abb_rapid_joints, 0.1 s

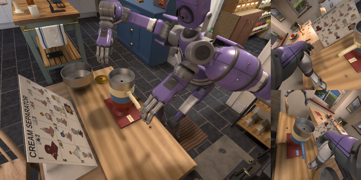R joints 138 50 -82 100 101 -71 4, 538 -126 267, 1 0 -100, 66 75 0, 70, tips 15 -1 124, 21 84 125, 4 84 125, -13 86 122. L joints 147 66 -88 113 80 -85 51, 523 266 265, 0 0 -100, -100 -7 0, 96, tips 15 26 115, 21 -119 116, 4 -120 117, -12 -120 113. Torso joints 337. Base. Camera 788 495 667, -41 -60 -69, -84 54 4
T_ROB_R: MoveAbsJ [138.5,50.3,-81.6,100.3,101.4,-71.0,3.9], vmax, fine, tool0;
T_ROB_R: g_MoveTo 70.2;
T_ROB_R: Set_thumb [14.9,-1.3,124.4];
T_ROB_R: Set_index [20.9,84.1,125.4];
T_ROB_R: Set_middle [4.2,83.7,125.2];
T_ROB_R: Set_ring [-12.8,86.4,121.8];
T_ROB_L: MoveAbsJ [146.5,65.8,-88.3,113.0,79.5,-84.6,51.4], vmax, fine, tool0;
T_ROB_L: g_MoveTo 96.0;
T_ROB_L: Set_thumb [15.2,25.6,115.0];
T_ROB_L: Set_index [21.0,-119.0,116.0];
T_ROB_L: Set_middle [4.3,-120.2,117.1];
T_ROB_L: Set_ring [-12.5,-120.2,113.3];
Set_torso [336.9];
Set_base [0.0,0.0,0.0];

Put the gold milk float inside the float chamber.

T_ROB_R: MoveAbsJ [134.6,56.6,-80.7,98.1,106.5,-71.6,-11.4], vmax, fine, tool0;
T_ROB_R: g_MoveTo 49.0;
T_ROB_R: Set_thumb [14.9,11.0,124.4];
T_ROB_R: Set_index [20.9,72.0,125.3];
T_ROB_R: Set_middle [4.2,71.7,125.2];
T_ROB_R: Set_ring [-12.8,74.2,121.8];
T_ROB_L: Set_thumb [14.6,25.5,115.7];
T_ROB_L: Set_index [20.7,-119.8,115.4];
T_ROB_L: Set_middle [4.3,-120.2,117.2];
T_ROB_L: Set_ring [-12.4,-120.7,113.6];
